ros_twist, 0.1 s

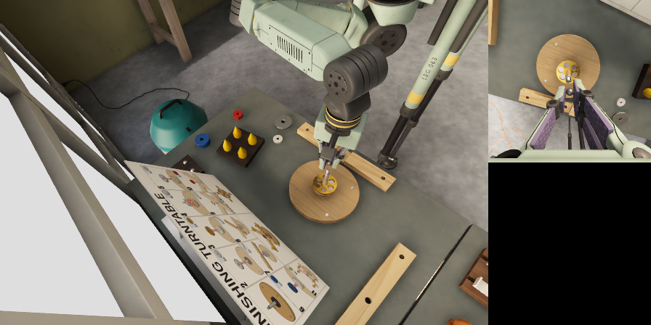R 598 139 131, 0 -1 -100, 34 -94 1, 12. Base. Camera 914 292 661, -27 -47 -84, -73 67 -14

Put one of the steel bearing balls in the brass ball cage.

twist: {linear: {x: 0.006, y: 0.000, z: -0.170}, angular: {x: 0.00, y: 0.00, z: 0.00}}
gripper: {position: 0.007}
cmd_vel: {linear: {x: 0.000, y: 0.000}, angular: {z: 0.00}}
